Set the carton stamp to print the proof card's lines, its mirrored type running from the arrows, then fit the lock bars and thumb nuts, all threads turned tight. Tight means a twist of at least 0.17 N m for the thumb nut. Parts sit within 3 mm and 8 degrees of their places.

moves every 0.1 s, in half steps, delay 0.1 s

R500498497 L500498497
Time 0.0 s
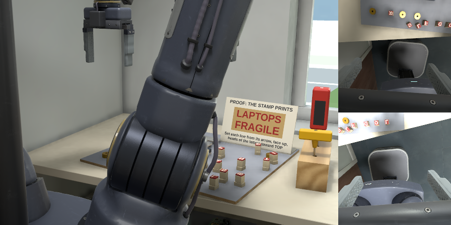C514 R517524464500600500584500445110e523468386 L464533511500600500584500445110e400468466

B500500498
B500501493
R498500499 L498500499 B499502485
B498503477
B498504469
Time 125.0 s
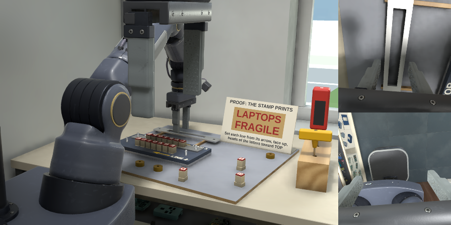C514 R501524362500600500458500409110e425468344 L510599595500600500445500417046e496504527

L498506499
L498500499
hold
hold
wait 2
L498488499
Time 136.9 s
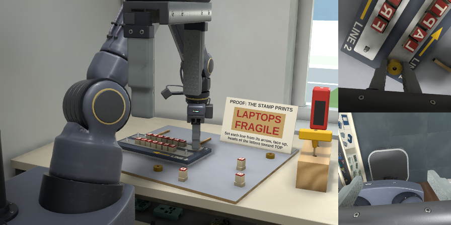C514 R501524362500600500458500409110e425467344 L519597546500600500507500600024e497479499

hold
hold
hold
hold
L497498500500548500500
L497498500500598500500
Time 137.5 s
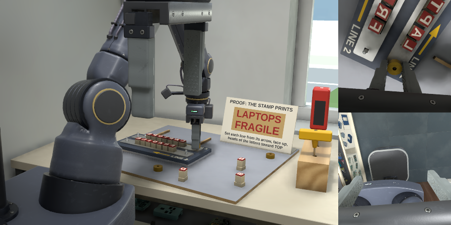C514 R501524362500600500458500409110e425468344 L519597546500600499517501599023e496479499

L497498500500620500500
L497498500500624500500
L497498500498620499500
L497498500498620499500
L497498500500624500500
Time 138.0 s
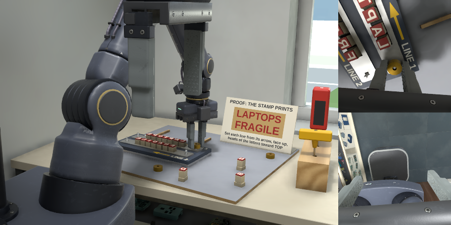C514 R501524362500600500458500409110e425467344 L519597546500600499591500541023e493479502

L500498500501626498500
L500498500500624497500
L500498500500622497500
L498498499500624497500e481500513
L498498499500624497500
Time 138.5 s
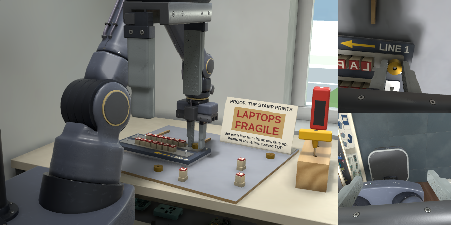C514 R501524362500600500458500409110e425467344 L520597546500600499578500437023e490479504

L498498499500624497500
L498498499500624500500
L498498499500624500500
L498498499498624499500
L498498499498622499500
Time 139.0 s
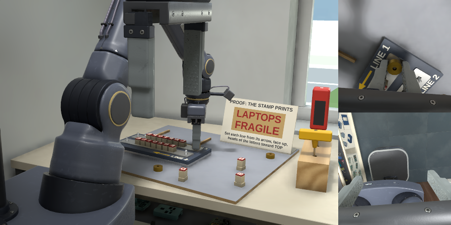C514 R501524362500600500458500409110e425467344 L520597546500600499478499403023e487479506

L498498499500624497500
L498498499500622497500
L498498499500620500500
L498498499501624498500e481504510
L498498499500620497500
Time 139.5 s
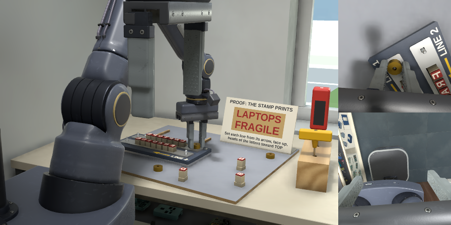C514 R501524362500600500458500409110e425467344 L520597546499600499403499475023e484480508

L497498500500602497500
L497498500500584497500
L498498499500572497500
L497498497500560500512e472508521
L497498497500546500500e456514531
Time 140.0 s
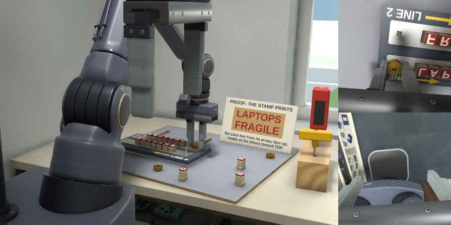C514 R501524362500600500458500409110e425468344 L519597546500600500418500557023e480480510

L497498500498526499500e460514529
L497498500498510499500
hold
hold
hold
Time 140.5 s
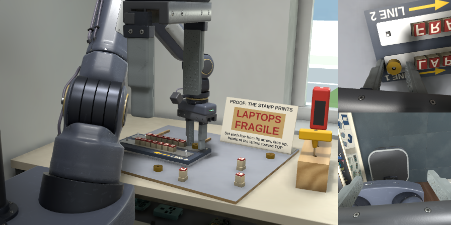C514 R501524362500600500458500409110e425467344 L519597546500600499433501574035e473483515

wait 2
L498498499500452500500
L500498497500404500500
L500498497502382501500
L498498499502380501500
L498498499500380500500
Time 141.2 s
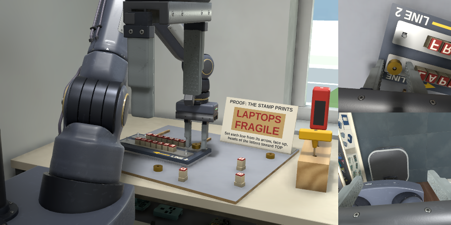C514 R501524362500600500458500409110e425467344 L519597546500600499404500528035e477482513

L498498499500378500500
L497498500500378500500e512498492
L497496500500380500500
L497498500499380502500
L500498497499380502500
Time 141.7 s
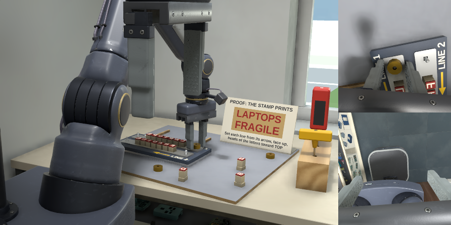C514 R501524362500600500458500409110e425467344 L519597546500600499430500428035e480480510

L498498499500378503500
L498498499502380501500
L498498499500380500500
L498498499500378500500e507498495
L497496500500376500500
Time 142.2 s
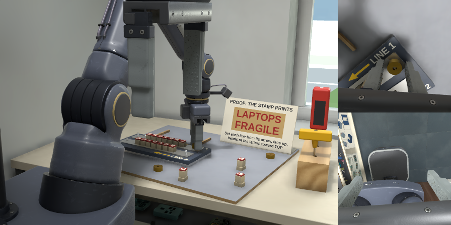C514 R501524362500600500458500409110e425467344 L520597546500600499530499405035e485480507

L497498500500378500500
L498498499500380500500
L498498499499378502500
L498498499499378502500
L498498499500380500500
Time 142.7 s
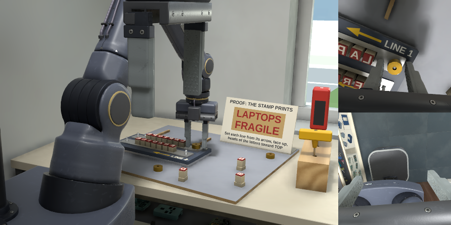C514 R501524362500600500458500409110e425467344 L520596546500600499599500483035e487479505

L498498499502378501500
L497498497502380501500e508500494
L498498499500378500500
L497498500500378500500
L498498499500380500500
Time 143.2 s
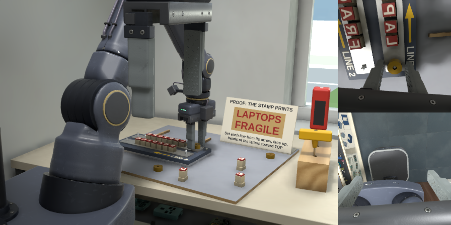C514 R501524362500600500458500409110e425467344 L520596546500600499560500580035e490479503

L498498499500384500478
L498498499500416500500
L497498500500452500500
L497498500500478500500
hold
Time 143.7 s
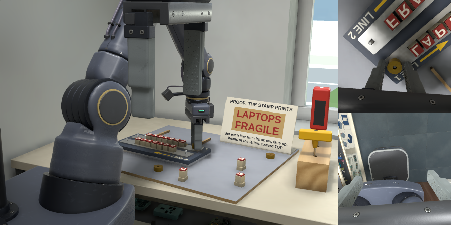C514 R501524362500600500458500409110e425467344 L520596546500600499482501598024e493479501

hold
hold
hold
L497498500500550500500
L497498500500598500500
L497498500501620498500e483500511
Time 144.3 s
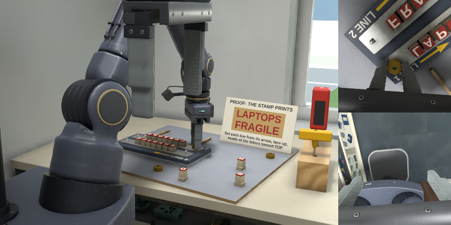C514 R501524362500600500458500409110e425467344 L520596546500600499491501600023e493479502

L497498500501620498500
L497498500500618500500
L497498500500620500500
L497498500500622497500
L497498500498620499500
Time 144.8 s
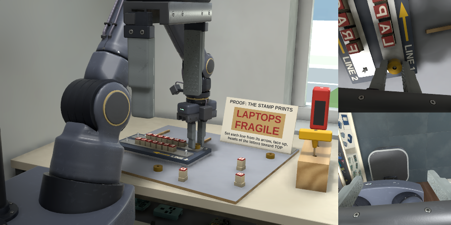C514 R501524362500600500458500409110e425467344 L520596546500600499583501555023e490479504

L497498500500622500500
L497498500501620498500e483500511
L497498500501620498500
L497498500501620498500
L498498499498620499500
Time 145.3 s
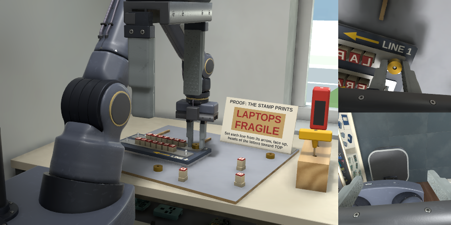C514 R501524362500600500458500409110e425467344 L519597546500600499588500452023e486479506

L498498499498622499500
L498498499498622499500
L498498499500620497500
L498498499500620497500
L498498499500620500500e481504513
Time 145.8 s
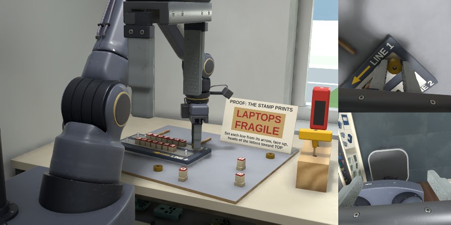C514 R501524362500600500458500409110e425467344 L519597546500600499498499400023e483480508

L498498499500622500500
L498498499498620499500
L498498499498620499500
L498498499500622497500
L498498499501620498500
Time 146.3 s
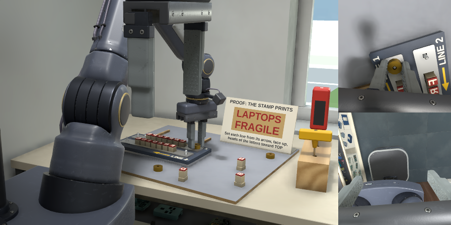C514 R501524362500600500458500409110e425467344 L520597546500600499411499454023e479481511

L498498499501620498500
L498498499500620497500
L498498499498614499512e476510516
L498498499498582499500
L498498499500548497500
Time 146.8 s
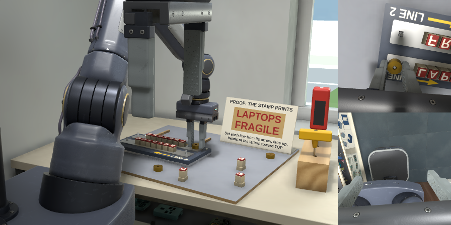C514 R501524362500600500458500409110e425467344 L520597546499600499417500556023e475482514

L498498499500520497500
L497500497500506500500
hold
hold
L497498500
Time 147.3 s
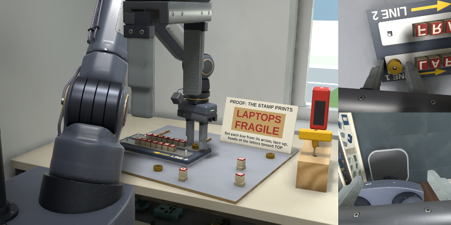C514 R501524362500600500458500409110e425468344 L520597546500600499432500573035e474483515

hold
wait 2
L498498499500452500500
L498498499500404500500
L500498497500382500500
L498498499500380500500
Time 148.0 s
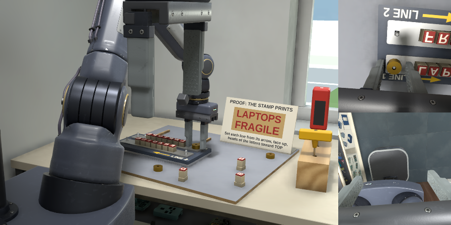C514 R501524362500600500458500409110e425468344 L519597546500600499412500547035e475482514

L498498499500382500500
L498498499502382501500
L498498499502382501500
L498498499500382500500e511498493
L498498499500382500500
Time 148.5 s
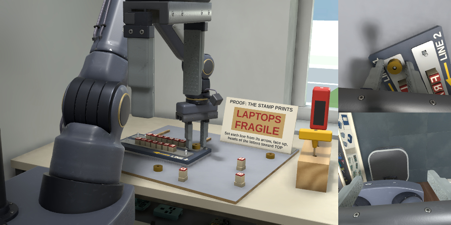C514 R501524362500600500458500409110e425468344 L520597546500600500416500445035e480480510

L497498500499380502500
L498498499499382502500
L498498499500380500500
L498498499500380500500
L498498499500378500500
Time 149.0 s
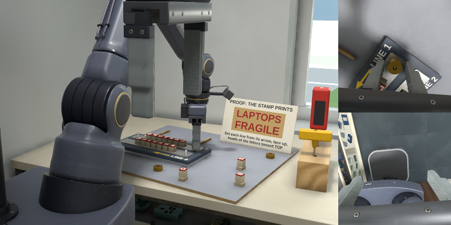C514 R501524362500600500458500409110e425468344 L520597546500600499507499400035e484480508

L498498499500378500500
L498498499502382501500e507498495
L497498500499382502500
L496498499499382502500
L498498499500380500500
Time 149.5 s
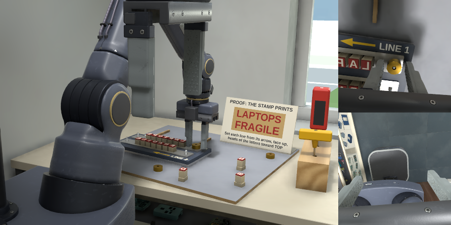C514 R501524362500600500458500409110e425467344 L520597546500600499591500459035e486479506

L498498499500384500500
L498498499500382500500
L498498499500380500500
L498498499502380501500
L498498499500386500478
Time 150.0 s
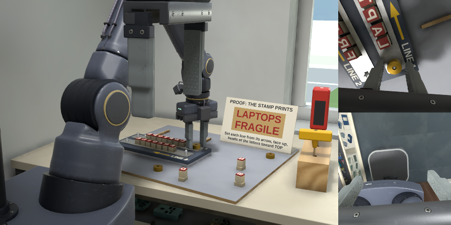C514 R501524362500600500458500409110e425467344 L520597546500600499580500560035e490479504

L498498499500416500500
L496498499500452500500e500500500
L496498499500480500500
L497498500
hold
